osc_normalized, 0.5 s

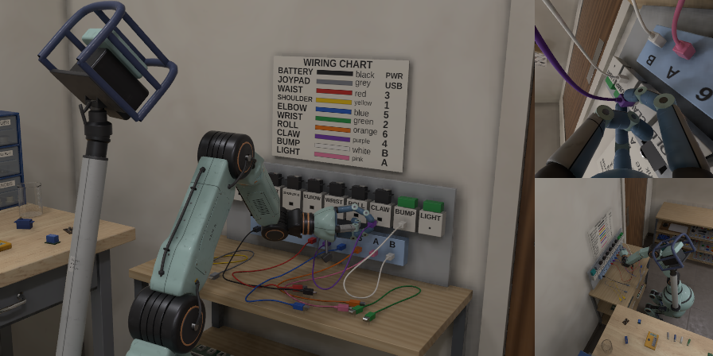R 594 -174 163, 51 -86 1, 86 51 5, 19, tips 0 29 102, 12 2 143, -11 2 144. Base. Camera -942 -800 652, 83 51 -22, 53 -85 1

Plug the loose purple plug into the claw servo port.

[0.110, -0.004, 0.009, -0.041, 0.074, 0.052, 0.95, 0.000, 0.000, 0.000, 0.000, 0.000, 0.000, 0.000, 0.000, 0.000, 0.000, 0.000, 0.000]
